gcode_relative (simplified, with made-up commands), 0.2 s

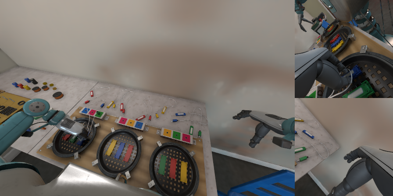R 440 -316 133, 0 0 -100, 99 17 0, 96, tips 15 -12 123, 21 106 124, 4 106 125. L 253 385 22, 0 0 -100, -6 100 0, 4, tips 15 -32 124, 16 -57 125, 6 -45 63. Base. Head 16 48. Camera 162 21 523, 64 18 -74, 27 -96 0

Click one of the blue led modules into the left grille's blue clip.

T2 G91 G1 X-0.1 Y0.2 Z5.2 A0.0 B0.0 C0.0 S3.5
T2 M100 (thumb) -2.5 26.6 9.0
T2 M100 (index) -5.1 -27.8 9.8
T2 M100 (middle) 0.1 0.6 5.8
